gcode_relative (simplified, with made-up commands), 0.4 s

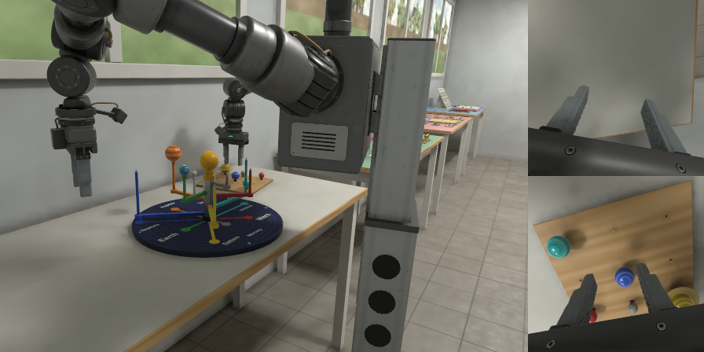R 489 -468 101, 0 0 -100, 100 -10 0, 50. L 474 371 232, 0 0 -100, -77 64 0, 65. Base. Camera -93 995 469, 29 -92 -26, -95 -30 3

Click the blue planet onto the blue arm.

T1 G91 G1 X3.0 Y-23.8 Z-9.4 A-0.4 B0.0 C1.1 S49.7
